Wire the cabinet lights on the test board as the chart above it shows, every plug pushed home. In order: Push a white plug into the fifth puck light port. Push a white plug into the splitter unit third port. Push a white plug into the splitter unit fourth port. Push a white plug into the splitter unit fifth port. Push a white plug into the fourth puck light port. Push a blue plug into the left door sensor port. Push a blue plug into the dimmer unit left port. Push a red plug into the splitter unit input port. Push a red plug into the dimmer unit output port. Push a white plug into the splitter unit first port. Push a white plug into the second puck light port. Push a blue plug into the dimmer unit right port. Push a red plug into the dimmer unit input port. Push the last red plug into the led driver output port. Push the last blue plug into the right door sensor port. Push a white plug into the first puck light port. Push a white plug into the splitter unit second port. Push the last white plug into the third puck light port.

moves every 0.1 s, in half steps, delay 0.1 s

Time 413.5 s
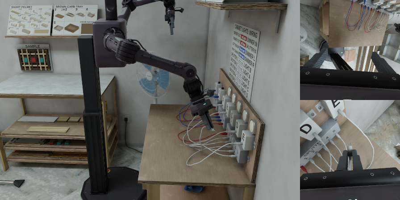C522 R568647516539584463432500427011e471560530 L541563724508587451495451413110e461518774

R553482591502446499500
R555494594500448500500
R555506594500448500500
R552516587502450499500
R541536557500468497500
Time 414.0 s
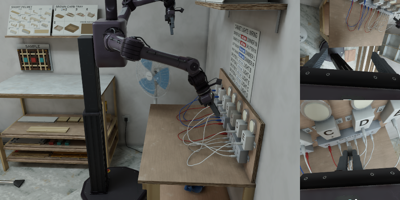C522 R583644541552584487477500403011e478558533 L541563724508587451496451413110e461518774

R529554523500488497500
R518552503
R512538498500500500500
R504520499
hold
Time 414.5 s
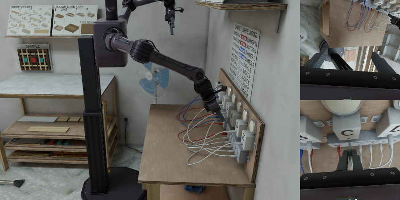C522 R592656548554584496492500400011e487562538 L541563724508587451496451413110e461518774

hold
hold
hold
hold
R507500502500498500500
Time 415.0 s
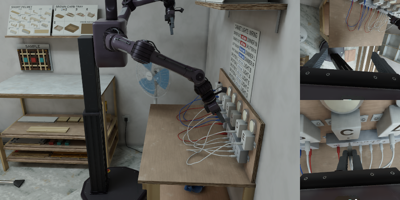C522 R592656548554584495492500400011e488563538 L541563724508587451496451413110e461518774

R514500502500496500500
R514498502
R511496501
R513496500
R514496499e524496517
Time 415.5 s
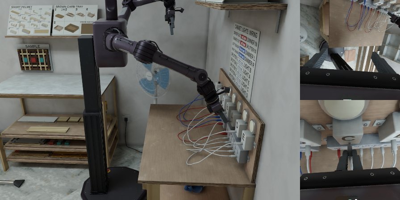C522 R595657549554584497494500400011e491563540 L541563724508587451495451413110e461518774

R520496499e522496518
R524494498
R522494498
hold
R503496500
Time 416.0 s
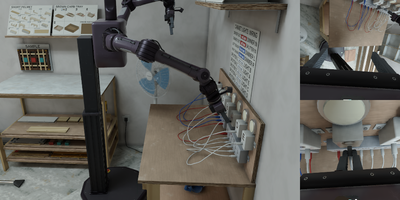C522 R597657548553585497494500400011e494563543 L541563724508587451495451413110e461518774

R496496501
R494496502
hold
hold
R497496503502498499510
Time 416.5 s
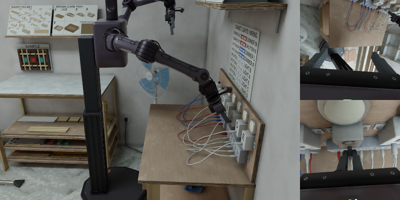C522 R597657548554584496493500400011e493563542 L541563724508587451496451413110e461518774

hold
hold
R496496501499500498500
R496498501
hold
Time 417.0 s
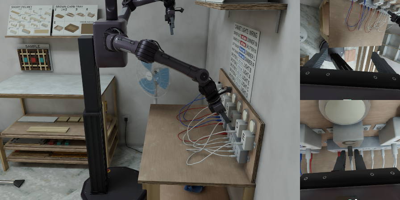C522 R597656548555584497494500400021e492563541 L541563724508587451496451413110e461518774

R494496499
R484480500
R471460503
R460438504
R448426503
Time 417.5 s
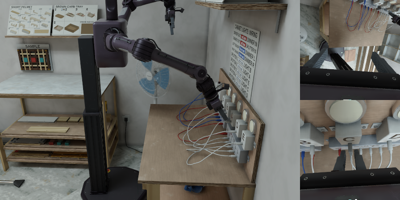C522 R593651549555584497494500400021e488561539 L541563724508587451496451413110e461518774

R433424505
R419430508
R417436508
R419442508
R432452508
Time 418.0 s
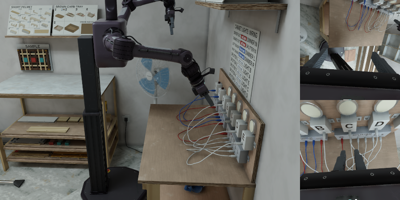C522 R573631550555583497494500400021e467558529 L541563724508587451495451413110e461518774

R447464507
R460472504
R468478502
R481488502
hold
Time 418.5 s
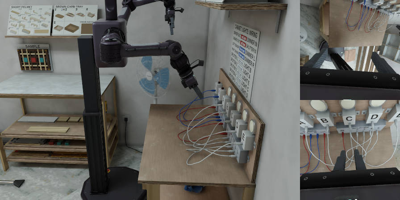C522 R561623551555583497494500400021e454560527 L541563724508587451496451413110e461518774

hold
hold
hold
hold
hold
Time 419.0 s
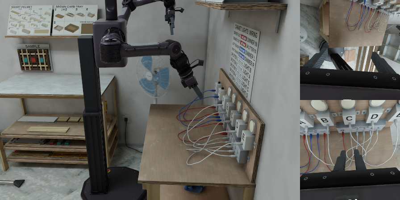C522 R561623551555584497494500400021e454560527 L541563724508587451496451413110e461518774

hold
hold
hold
hold
hold
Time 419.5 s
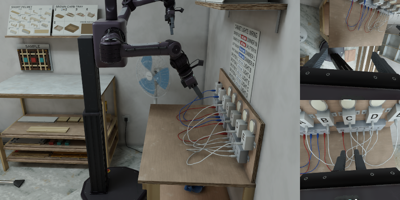C522 R561623551555584497494500400021e454560527 L541563724508587451496451413110e461518774

done
